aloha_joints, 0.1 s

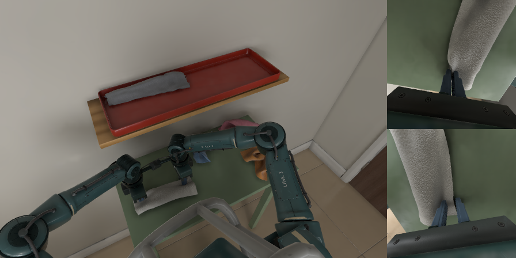R joints 106 23 -118 87 -69 73 -35, 489 -109 15, -8 0 -100, 100 1 -8, 21. L joints 107 18 -117 87 109 -71 -28, 487 67 24, -2 0 -100, -100 -1 2, 5. Torso joints 251. Base. Camera 53 44 836, 60 -29 -75, -44 -90 -1
[1.875, 0.316, -2.043, 1.521, 1.910, -1.239, -0.490, 0.04, 1.852, 0.410, -2.061, 1.511, -1.203, 1.266, -0.617, 0.19, 0.251, 0.000, 0.000, 0.000]

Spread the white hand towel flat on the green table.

[1.873, 0.315, -2.045, 1.523, 1.908, -1.236, -0.490, 0.04, 1.852, 0.413, -2.063, 1.520, -1.207, 1.261, -0.611, 0.17, 0.250, 0.000, 0.000, 0.000]
